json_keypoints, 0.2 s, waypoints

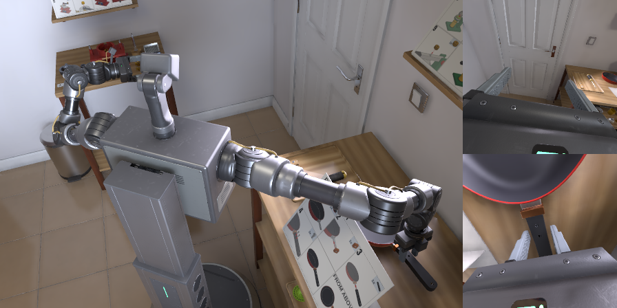R 172 -772 911, -8 -8 -99, 71 -70 0, 42. L 495 348 1241, 67 -72 -15, -74 -66 -12, 110. Base. Camera -673 -568 2162, 63 31 -71, 37 -92 -7
{"right": {"points": [181.3, -762.4, 1030.3, 149.7, -750.2, 911.1, 193.8, -793.4, 911.0]}, "left": {"points": [414.1, 434.6, 1259.7, 447.1, 304.7, 1233.9, 543.1, 391.1, 1248.9]}, "base": [0.0, 0.0, 0.000]}

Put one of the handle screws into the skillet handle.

{"right": {"points": [212.3, -729.3, 1072.0, 182.1, -718.1, 952.7, 224.0, -759.2, 952.6]}, "left": {"points": [413.6, 435.8, 1259.5, 446.6, 305.9, 1233.7, 542.6, 392.4, 1248.7]}, "base": [-0.2, 0.0, 0.000]}
